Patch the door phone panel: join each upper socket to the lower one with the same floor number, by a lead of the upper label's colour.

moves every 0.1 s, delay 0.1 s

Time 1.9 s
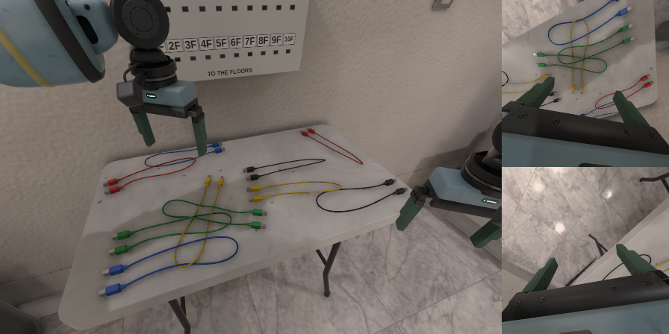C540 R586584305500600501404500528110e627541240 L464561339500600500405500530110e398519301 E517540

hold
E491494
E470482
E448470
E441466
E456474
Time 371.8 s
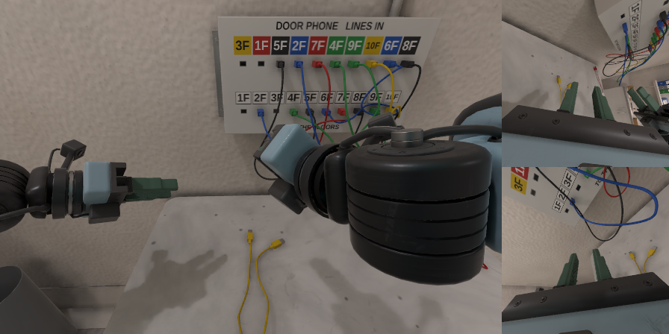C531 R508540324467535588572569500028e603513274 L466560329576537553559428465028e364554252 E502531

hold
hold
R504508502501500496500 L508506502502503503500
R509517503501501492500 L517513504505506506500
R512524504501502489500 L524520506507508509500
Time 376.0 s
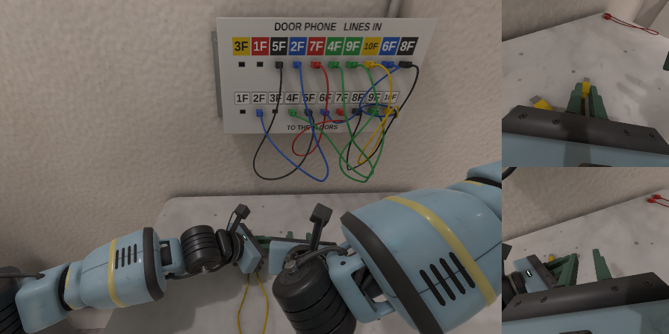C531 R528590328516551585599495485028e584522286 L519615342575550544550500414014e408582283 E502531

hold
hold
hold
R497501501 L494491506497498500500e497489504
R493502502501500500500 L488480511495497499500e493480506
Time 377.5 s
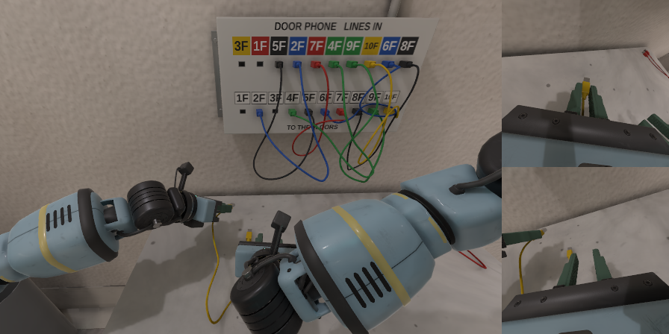C531 R511596332509549587600498491028e571529290 L484597358555558561582477447014e391569279 E502531

R483510503500498502500 L467483497500482499500e485494490
R484509502 L468483496500483499500
R486508502499499501500 L472484496500485500500
R489507501499499501500 L479488496500488500500
R493505501 L486492497501492500500
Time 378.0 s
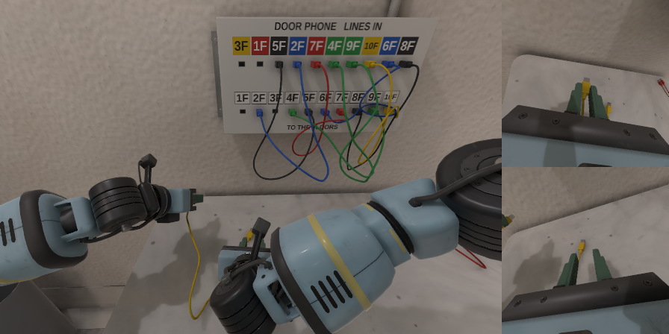C531 R502601334506549587600500493028e564534291 L467588356534557575594476476014e383566274 E502531

R496503500 L491495498501495500500
L496498499
R499500500
hold
hold
hold
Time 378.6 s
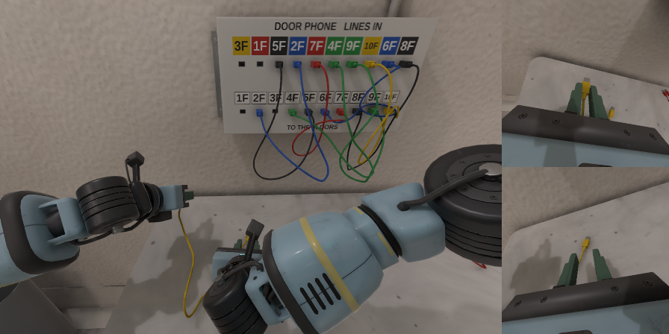C531 R500603334505550587600500494028e562535292 L462585355527556578596476484014e382566272 E502531

hold
R501500500
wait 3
R503502501500503501500 L500498501
R506503502499507502500 L500497501500501499500
R504503502500510503500 L500496502499502498500
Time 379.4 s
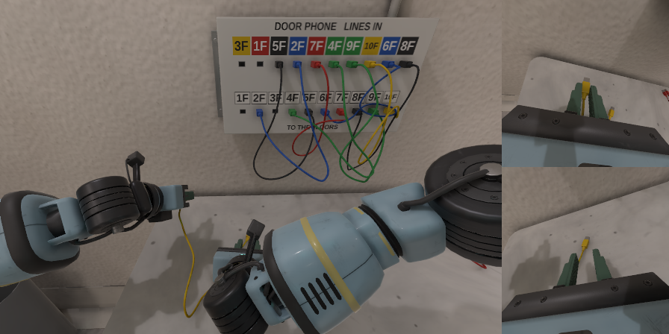C531 R500603334506550587600501493028e563536292 L462585355527556578596476484014e382566273 E502531

R500502502501512503500e485505500 L499497502499502497500
R495501503501513503500 L500499502
R491499504500513502500 L501502501499501499500
R489499504499512501500 L500503500498501500500
R489499504499509500500 L498502499498500500500
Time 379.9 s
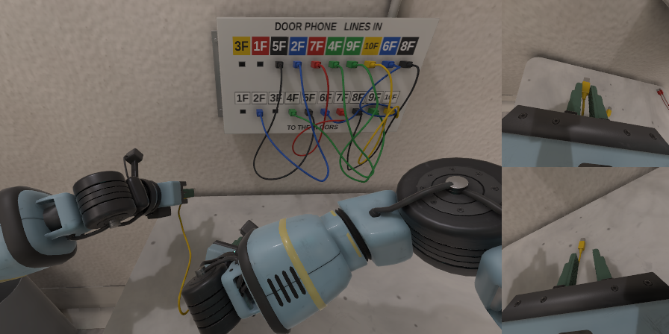C531 R500604336523550583595506470028e555540292 L463584356531556576594472482014e382566272 E502531

R492499503499506500500
R495499503499503500500 L499500499499500500500
R498500502499501500500
hold
R500500500
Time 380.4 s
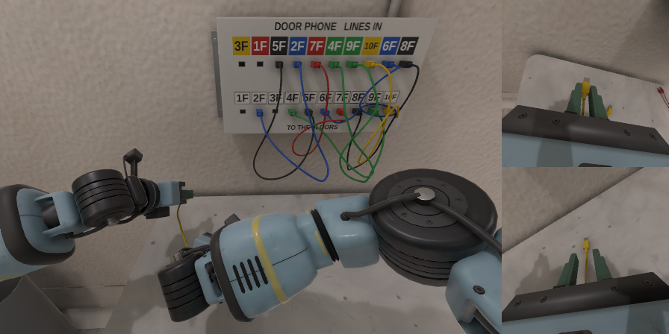C531 R496604338531552580592505460028e548542291 L462585356531558575594472482014e381565272 E502531

hold
R500500501
R503502509500503499500
R507505518500506498500
R509513523500507497500
R510518525500508496500
R507519519500506497500
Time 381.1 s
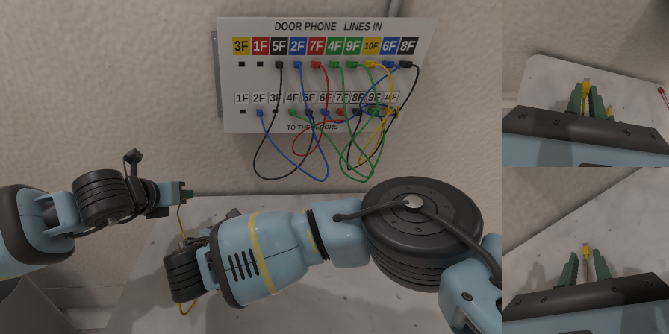C531 R498605343537551577589504455028e546546290 L462585356531558575594472482014e381565272 E502531

R503516510
R502511503 L500499500
R501507501500500500500
hold
hold
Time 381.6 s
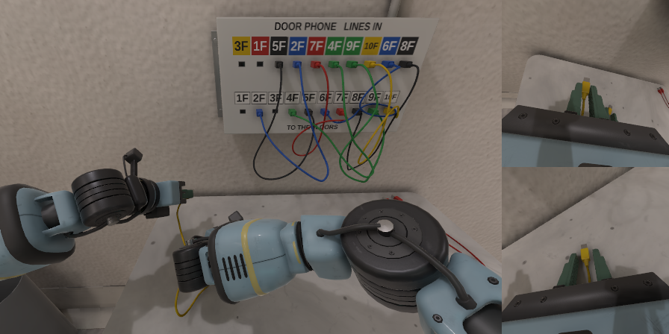C531 R500613350544550575586500449028e542552289 L462585356531558575594472482014e381565272 E502531

hold
R500503500500500500472
R500502500
hold
hold
hold
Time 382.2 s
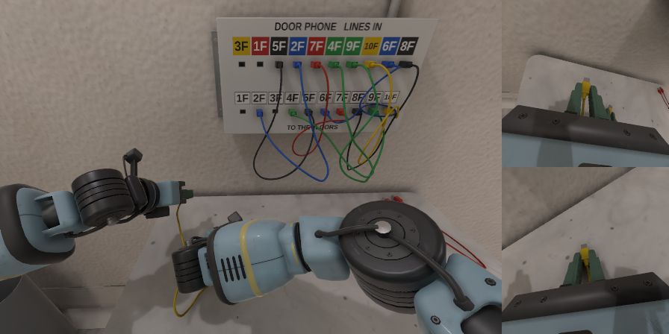C531 R500613350545549575586500448014e542552289 L462585356531558575594472482014e381565272 E502531

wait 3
R502493499500499502500 L504489497499502499500
R503483497501498503500 L508475493498505497500
R506477493503496506500 L511462489497508497500e496479502
R508480488505495509500e529477505 L513456486497509497500
R511485486505494510500 L514453486497509497500
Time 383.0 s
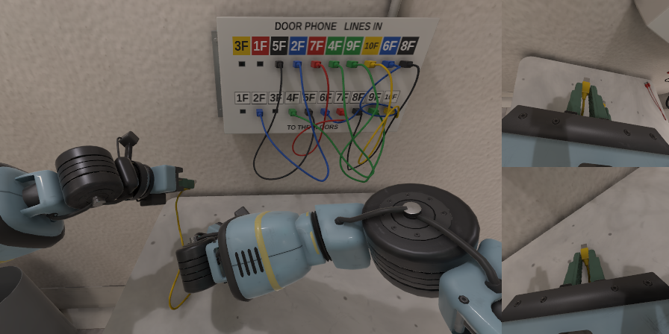C531 R502606347538550578588508453014e548547291 L465572352540559570592468475014e381560273 E502531

R511490486505494510500 L514454488497508498500
R510492486505494510500 L512453490497506499500
R510493486504494510500 L512452490499504501500
R512489484503494511500 L511451492501501504500
R514485483502494510500 L511452495503498506500
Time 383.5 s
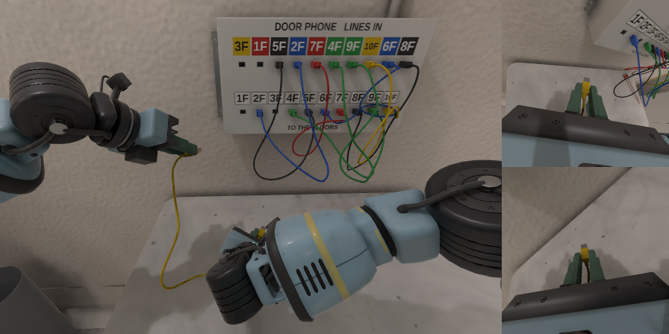C531 R508601339518548586589529465014e565540292 L472547346548561563588466466014e384548278 E502531

R514478484500494507500 L512453496505495508500e522463513
R513472486498495503500 L513454495506492509500
R512468488495496499500 L515454493507490508500
R511466490494497496500 L518456492507488507500
R510465491493496494500e516469488 L520456491507487507500
